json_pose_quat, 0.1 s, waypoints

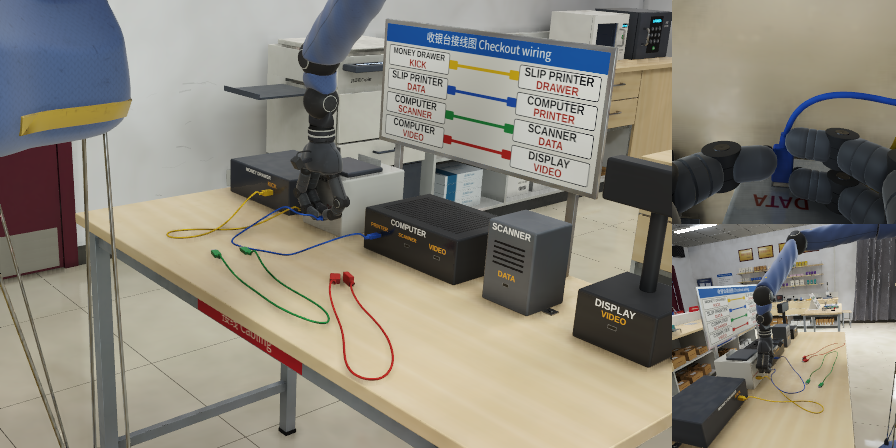R 798 29 847, 5 -1 -100, 12 99 -1, 6, tips 0 -17 158, 15 10 161, -15 15 160. Base. Camera -562 -1204 1426, 72 63 -31, 67 -74 4
{"arm": {"position": [0.798, 0.029, 0.847], "rotation": [0.027, 0.059, 0.998, -0.004], "gripper": 0.006, "thumb": [0.000, -0.017, 0.158], "index": [0.015, 0.010, 0.161], "middle": [-0.015, 0.015, 0.160]}, "base": [0.000, 0.000, 0.000]}

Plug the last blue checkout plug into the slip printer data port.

{"arm": {"rotation": [0.027, 0.060, 0.998, -0.004], "gripper": 0.000, "thumb": [0.000, -0.013, 0.155], "index": [0.015, 0.009, 0.158], "middle": [-0.015, 0.013, 0.158]}}
